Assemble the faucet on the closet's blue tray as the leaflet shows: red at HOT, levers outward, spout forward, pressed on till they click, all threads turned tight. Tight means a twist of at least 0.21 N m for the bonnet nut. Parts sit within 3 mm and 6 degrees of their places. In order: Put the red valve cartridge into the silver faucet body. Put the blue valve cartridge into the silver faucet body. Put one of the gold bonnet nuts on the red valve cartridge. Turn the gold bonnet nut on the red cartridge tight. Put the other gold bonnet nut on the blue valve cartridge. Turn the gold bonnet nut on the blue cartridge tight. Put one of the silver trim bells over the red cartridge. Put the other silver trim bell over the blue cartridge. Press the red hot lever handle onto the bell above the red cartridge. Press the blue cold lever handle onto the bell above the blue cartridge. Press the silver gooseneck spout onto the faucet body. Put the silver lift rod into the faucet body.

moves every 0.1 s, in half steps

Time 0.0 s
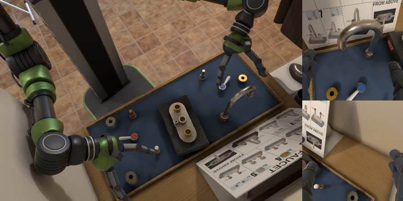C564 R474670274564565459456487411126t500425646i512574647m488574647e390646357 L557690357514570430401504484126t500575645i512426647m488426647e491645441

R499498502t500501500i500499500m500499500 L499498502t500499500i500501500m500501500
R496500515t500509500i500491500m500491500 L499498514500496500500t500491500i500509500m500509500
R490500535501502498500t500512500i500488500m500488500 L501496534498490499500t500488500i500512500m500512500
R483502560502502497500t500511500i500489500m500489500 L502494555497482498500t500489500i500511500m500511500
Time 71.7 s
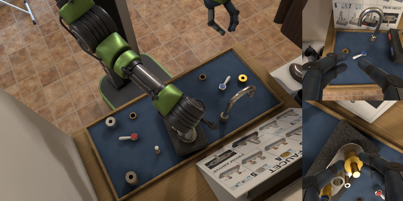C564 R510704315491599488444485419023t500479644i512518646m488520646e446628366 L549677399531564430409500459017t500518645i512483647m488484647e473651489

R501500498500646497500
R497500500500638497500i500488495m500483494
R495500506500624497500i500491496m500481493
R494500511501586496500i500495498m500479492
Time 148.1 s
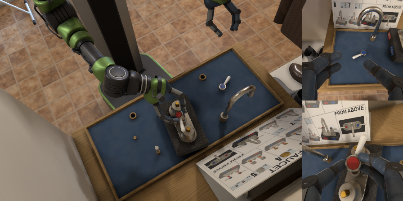C564 R504690324556569455425518436020t500482644i512518647m488518646e403652408 L549677399531565430408500460039t500528645i512473647m488473647e474651488

R546492442494468572500
R538494446498480557500
R524494463500490536500
R512494481501496518500
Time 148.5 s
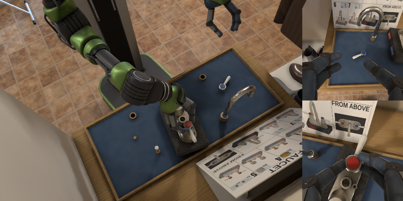C564 R509690316538583459431495428020t500482644i512518647m488518646e418649392 L549677399531565430408500460039t500528645i512473647m488473647e474651488

hold
hold
Rt500509497i500488495m500492497
hold
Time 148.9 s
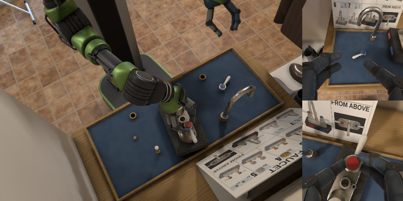C564 R509690316536584459431494427020t500481644i512518646m488518646e420648390 L548677399531565430408500460039t500528645i512473647m488473647e474651488

R500504500
R499510502
R498516503
R498520503
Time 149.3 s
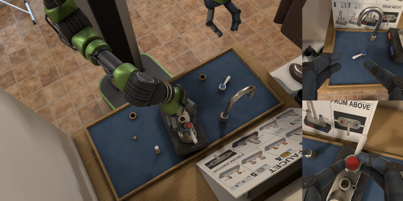C564 R509692316536584459431494427020t500481644i512517646m488518646e420648390 L549677399531565430408500460039t500528645i512473647m488473647e474651488

R496516502
hold
R499504502
hold
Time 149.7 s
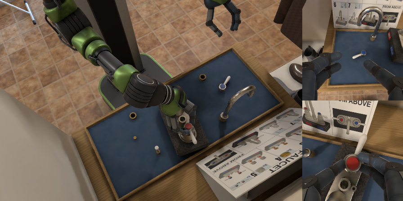C564 R509694316536584459431494427020t500481644i512517646m488518646e419648390 L549677399531565430408500460039t500528645i512473647m488473647e474651488

hold
R499498502
Rt500514495i500486495m500491497
R497506500t500524489i500478490m500482493
R497514500t500531483i500472486m500476489
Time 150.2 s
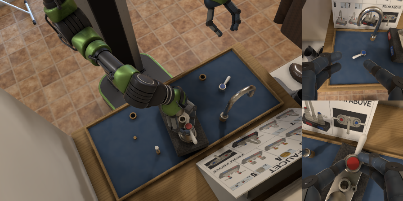C564 R509695316536584459431494427018t500482644i512517646m488517646e419648390 L549677399531565430408500460039t500528645i512473647m488473647e474651488

R499520502i500471486m500476489
R499520502i500470485
R499516502m500476489
hold
